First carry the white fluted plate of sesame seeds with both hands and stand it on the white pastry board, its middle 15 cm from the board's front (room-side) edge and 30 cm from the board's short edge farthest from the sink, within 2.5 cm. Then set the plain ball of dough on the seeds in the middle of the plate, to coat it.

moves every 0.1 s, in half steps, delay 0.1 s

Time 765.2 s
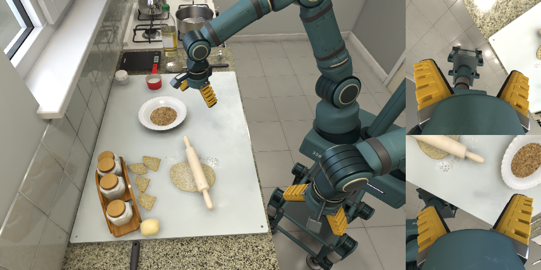C550 R495650420500600500426500567087e571570441 L564649315500600500426500567087e643574331

hold
R497500507498502499500 L494502511501500503500
R492502516496506499493 L483502528504498506493
R487506529493512497500 L469506554507498509500
R482510542486516497483 L456508575510496512488
R478512553482520495500 L448512592511496517500
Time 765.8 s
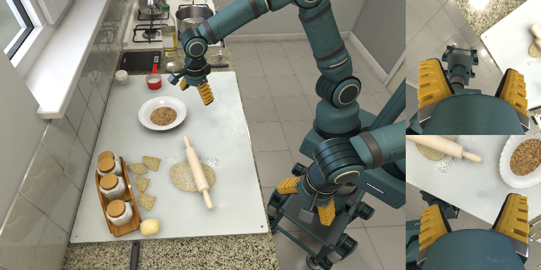C550 R493651425501600496431504572077e570571442 L559650323495600504426493566077e641574332

R475512561482524495487 L445512595512494519487
R472516562482526495500 L443514598512494519500
R473518560482524495488 L444516596513496518487
R474520563481524495500 L443520598514496518500
R473520565481524495487 L443522600514494520486
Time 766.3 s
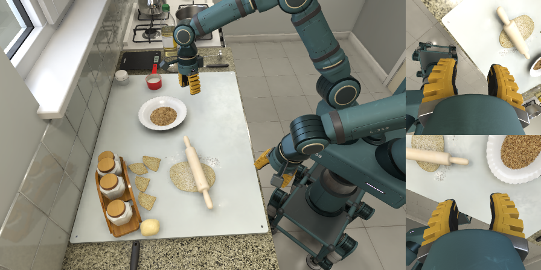C550 R486655441503598479448520583052e564575446 L544654349479597514425474561050e635576339

R474522563481526495500 L443522598514494520500
R475524561481526495487 L444522596514496520487
R475526561482526495500 L443524598514496520500
R474528558482524495488 L445526595513494518488
R475528559481524495500 L447528595513494518500
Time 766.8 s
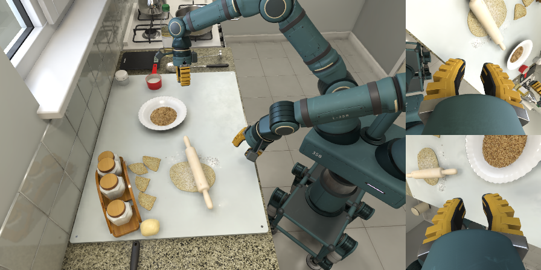C550 R479661457500592462470537588027e555585452 L530660376462589524428455553025e625581347

R475532559481524495500 L444530596514494520500
R474534557481526495500 L444532596514496520500
R475534555482526495500 L445534595514496520500
R475536555482524495500 L444536592514494520500
R476540553481524495500 L444538592512494519500
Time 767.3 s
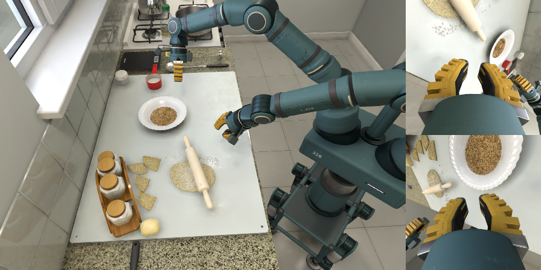C550 R473670473494584447492553584022e547599462 L515669402446578533435437543020e613590359

R476546551481526495500 L444542590512494519500
R476548546481526495500 L444546590514494520500
R479546539482524495500 L447548583514494520500
R481546533484520496500 L449550577512496519500
R484540524488516498500 L459546563509496516500
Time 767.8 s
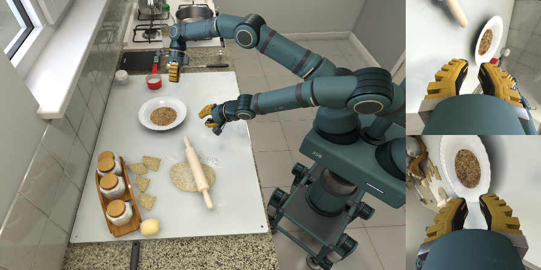C550 R467682485484575435513567573022e542619472 L501681425432563538445423532020e602606375

R490532515491514496500 L468540545508496514500
R495518507494508498500 L481522523505498508500
L493510506
hold
hold
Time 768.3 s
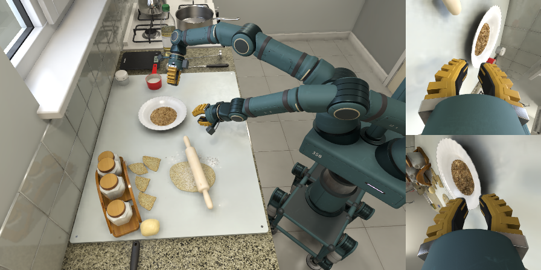C550 R465688488481571432520571568022e541629476 L495688434427556539451417527020e597620382

R498504499 L500500500
R498520495
R495540490
R493554480
R490554470
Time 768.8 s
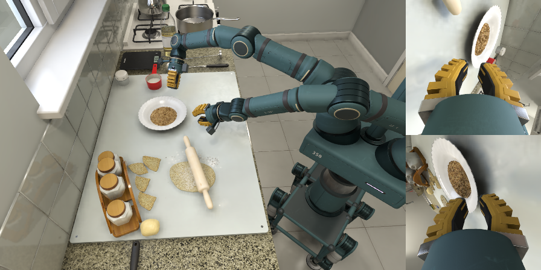C550 R464693487481571432520571568022e541631476 L495688434427556539451417527020e597620382

R489542462
R488528463
R491518469
R493512478
R498504489
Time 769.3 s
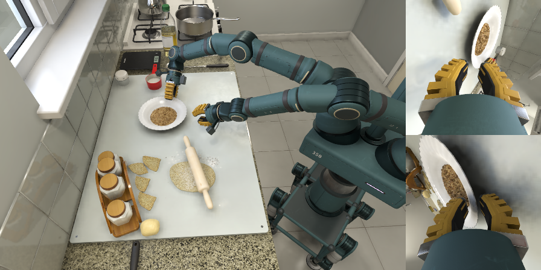C550 R461702478481571432520571568022e538634473 L495688434427556539451417527020e597620382

hold
hold
R500500500500502500477
hold
R500500500500500500500
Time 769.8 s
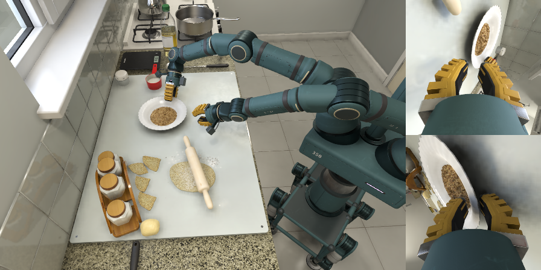C550 R461703477480571432521571568022e538634472 L495688434427556539451417527020e597620382

hold
hold
hold
hold
R501500498502496501500
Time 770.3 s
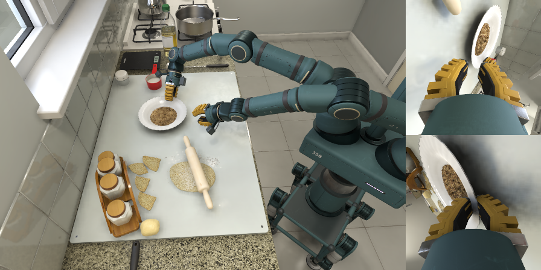C550 R461703477480570432520571567005e538634472 L495688434427556539451417527020e597620382

R504502495502492501500
R505502491502488501500
R508500490500484500500
R509500486500480500500
R510502485503478499500
